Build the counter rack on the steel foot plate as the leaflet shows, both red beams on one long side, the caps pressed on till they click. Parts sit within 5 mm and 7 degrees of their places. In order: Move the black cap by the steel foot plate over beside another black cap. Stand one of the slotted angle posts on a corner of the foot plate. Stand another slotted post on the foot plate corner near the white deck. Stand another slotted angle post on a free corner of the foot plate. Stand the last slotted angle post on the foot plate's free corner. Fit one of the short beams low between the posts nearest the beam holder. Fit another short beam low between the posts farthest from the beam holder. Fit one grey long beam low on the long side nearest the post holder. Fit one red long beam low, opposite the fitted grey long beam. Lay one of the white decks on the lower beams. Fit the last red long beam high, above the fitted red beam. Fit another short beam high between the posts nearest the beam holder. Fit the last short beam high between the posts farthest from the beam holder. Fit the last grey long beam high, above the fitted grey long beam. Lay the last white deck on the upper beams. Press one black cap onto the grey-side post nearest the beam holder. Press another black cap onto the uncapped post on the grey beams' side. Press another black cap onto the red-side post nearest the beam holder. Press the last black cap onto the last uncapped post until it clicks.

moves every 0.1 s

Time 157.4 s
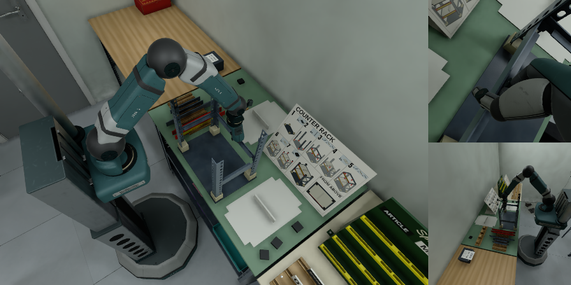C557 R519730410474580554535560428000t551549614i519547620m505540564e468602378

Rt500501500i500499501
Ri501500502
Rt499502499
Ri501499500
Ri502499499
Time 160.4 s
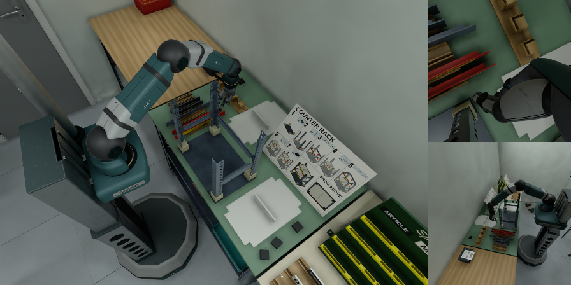C557 R507734453467578446540563567000t545545619i521547621m505540564e467623407

R483511514501460500500
R482511511501460500500
R481511509501460500500
R480510507501461500500
R480510506501460500500
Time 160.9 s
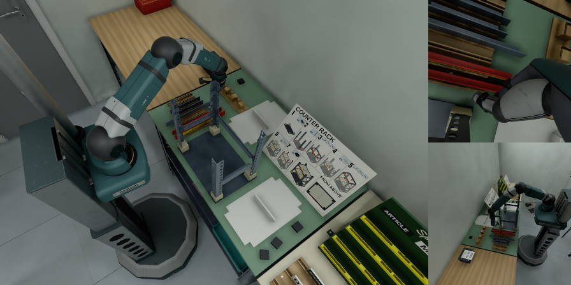C557 R499740458510579439485561577000t545545619i521547621m505540564e461624413

R479510505501460501500
R479510503500460501500
R480510502501460500500
R480510501501460500500
R480510501501460500500
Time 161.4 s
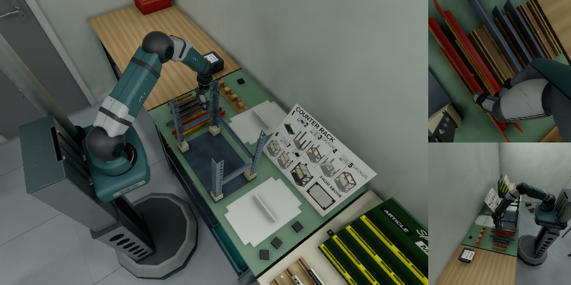C557 R489745460547580462436560548000t545545619i521547621m505540564e454622417

R480510500500460500500
R481510499500460500500
R481510498500460500500
R481510498501460500500
R482509498501462500500
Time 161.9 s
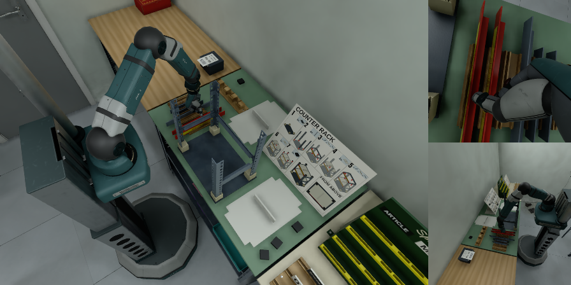C557 R480751461560580504420560494000t545545619i521547621m505540564e448619419

R485508498500465500500
R489507498500473500500
R493505499500482500500
R497502500500492500500
R499500500
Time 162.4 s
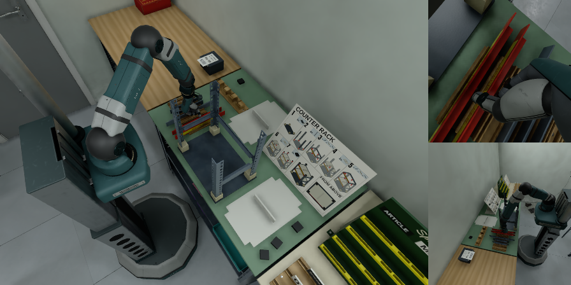C557 R475753461555580525427560467000t545545619i521547621m505540564e446619419

R500500500500500500500
hold
Rt498509496
Rt499509496
hold
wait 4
